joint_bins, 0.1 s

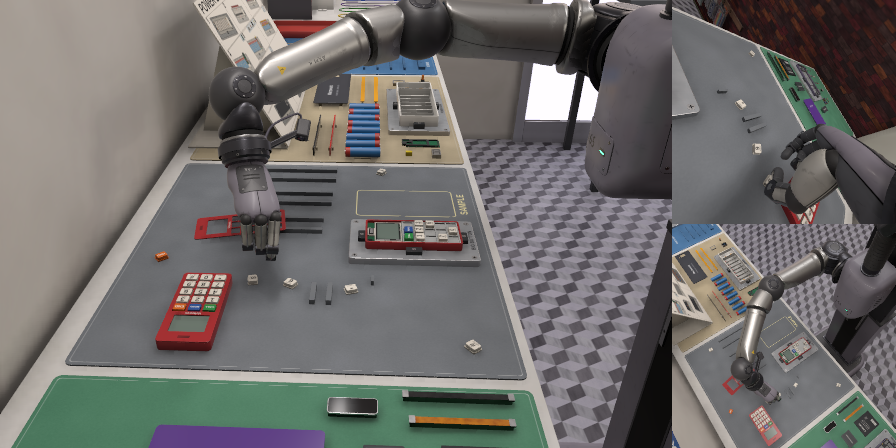R joints 96 6 70 50 143 67 103, 545 98 42, 1 -1 -100, -31 95 -1, 6, tips 14 26 90, 15 53 92, 6 36 62, -8 34 55. Torso joints 724. Base. Camera 417 764 473, 5 -86 -50, -100 -6 -1

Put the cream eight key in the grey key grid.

125 127 128 124 127 127 128 20 128 128 128 128 128 128 128 128 128 128 128 128 128 128 128 128
